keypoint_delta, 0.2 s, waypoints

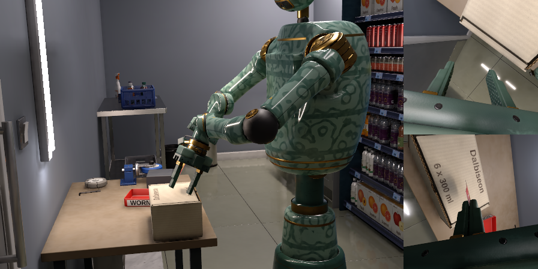R -56 370 1672, -57 80 -18, -81 -59 -7, 0. L -80 431 1472, -43 88 -20, 80 47 38, 55. Base. Camera 1417, -1 18 98, 100 4 0

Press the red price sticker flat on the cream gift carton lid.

R504509495485491500493495501 L500500500 B500500500
